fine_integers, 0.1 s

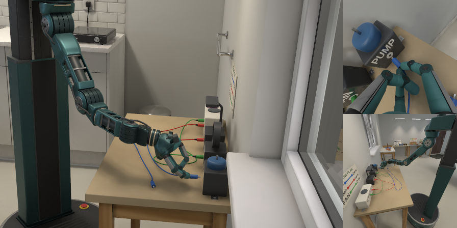R 750 117 807, 66 29 -69, -36 -68 -63, 16, tips 0 29 105, 9 5 149, -9 5 149. Base. Camera 1716 -824 1487, -71 62 -33, 65 76 5
75019,11721,80702,-23543,7987,-7782,1628,0,2915,10544,881,509,14892,-865,500,14889,0,0,0

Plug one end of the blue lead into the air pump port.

75666,12289,80585,-23594,7969,-7650,112,0,2922,10535,-299,-30,14195,271,-42,14207,-5,0,-1
